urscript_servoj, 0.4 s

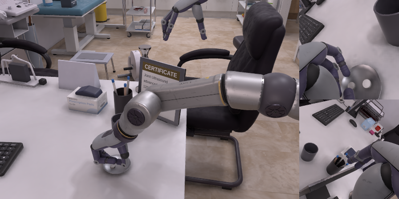R joints -14 14 104 -45 36 38, 547 -241 1055, 0 0 -100, 100 0 0, 106, tips 16 -12 136, 28 115 137, 5 116 138, -18 116 134. L joints -13 79 37 -23 36 3, 761 58 753, -5 2 -100, -94 34 5, 5, tips 18 -32 113, 25 -70 114, 6 -36 98, -11 -31 88. Camera 627 665 1323, 4 -87 -49, -100 -4 0
servoj([-0.2488, 0.2439, 1.8179, -0.7785, 0.6283, 0.6697]) # right
rq_move(0) # right
set_thumb([0.016, -0.012, 0.136]) # right
set_index([0.028, 0.115, 0.137]) # right
set_middle([0.005, 0.116, 0.138]) # right
set_ring([-0.018, 0.116, 0.134]) # right
servoj([-0.2342, 1.3841, 0.6482, -0.3951, 0.6252, 0.0543]) # left
rq_move(244) # left
set_thumb([0.018, -0.032, 0.113]) # left
set_index([0.025, -0.070, 0.114]) # left
set_middle([0.006, -0.036, 0.098]) # left
set_ring([-0.011, -0.031, 0.088]) # left

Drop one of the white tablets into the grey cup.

servoj([-0.2161, 1.4127, 0.6191, -0.3822, 0.6197, 0.0291]) # left
rq_move(243) # left
set_thumb([0.017, -0.032, 0.113]) # left
set_middle([0.005, -0.036, 0.098]) # left
